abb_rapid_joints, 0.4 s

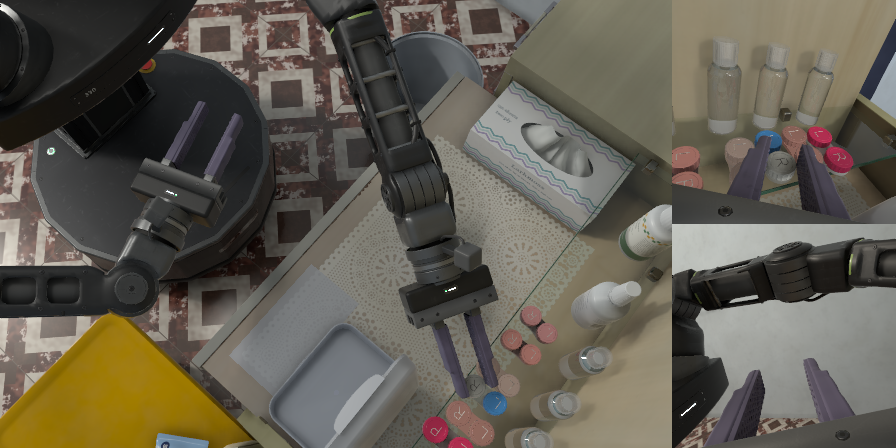R joints -121 -72 -122 107 4 64 -113, 395 -4 196, -33 95 0, 95 33 0, 42. L joints 7 88 46 39 -68 6 -3, 882 -45 134, 80 -46 -38, -50 -87 0, 29. Torso joints 465. Camera 796 -217 961, -22 25 -94, 76 65 0
T_ROB_R: MoveAbsJ [-120.5,-72.2,-121.8,106.7,4.4,64.3,-113.5], vmax, fine, tool0;
T_ROB_R: g_MoveTo 41.9;
T_ROB_L: MoveAbsJ [7.3,88.0,45.9,39.4,-68.3,6.4,-3.0], vmax, fine, tool0;
T_ROB_L: g_MoveTo 28.7;
Set_torso [464.9];

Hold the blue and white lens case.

T_ROB_R: MoveAbsJ [-120.5,-72.2,-121.8,106.7,4.4,64.2,-113.5], vmax, fine, tool0;
T_ROB_L: MoveAbsJ [7.1,85.9,43.8,41.2,-68.1,6.4,-0.4], vmax, fine, tool0;
T_ROB_L: g_MoveTo 26.2;
